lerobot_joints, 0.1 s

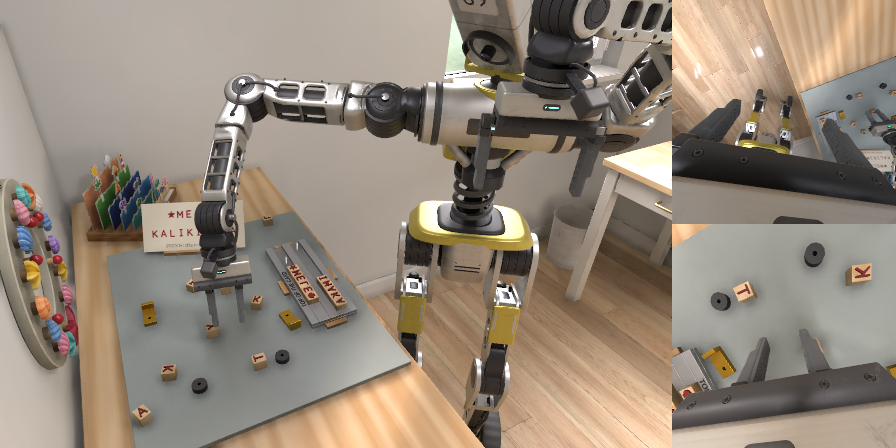R joints 47 95 -80 98 -81 39 -27, 351 -497 74, 30 13 -94, 40 -92 0, 41. L joints 136 0 -113 59 -40 98 -127, 442 -14 475, 0 0 -100, 0 -100 0, 110. Torso joints 485. Base. Camera 1026 -171 766, -83 -13 -54, -16 99 0
{"right_j1.pos": 47.4, "right_j2.pos": 95.4, "right_j3.pos": -80.2, "right_j4.pos": 98.5, "right_j5.pos": -80.9, "right_j6.pos": 39.4, "right_j7.pos": -26.7, "right_grip.pos": 37, "left_j1.pos": 136.4, "left_j2.pos": 0.2, "left_j3.pos": -113.2, "left_j4.pos": 59.5, "left_j5.pos": -39.9, "left_j6.pos": 97.7, "left_j7.pos": -127.1, "left_grip.pos": 100, "t1.pos": 485.4, "forward.pos": 0.0, "left.pos": 0.0, "turn_left.pos": 0.0}

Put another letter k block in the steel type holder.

{"right_j1.pos": 49.3, "right_j2.pos": 88.6, "right_j3.pos": -76.9, "right_j4.pos": 86.3, "right_j5.pos": -79.0, "right_j6.pos": 45.6, "right_j7.pos": -29.8, "right_grip.pos": 37, "left_j1.pos": 136.4, "left_j2.pos": 0.2, "left_j3.pos": -113.2, "left_j4.pos": 59.4, "left_j5.pos": -39.9, "left_j6.pos": 97.8, "left_j7.pos": -127.1, "left_grip.pos": 100, "t1.pos": 485.4, "forward.pos": 0.0, "left.pos": 0.0, "turn_left.pos": 0.0}
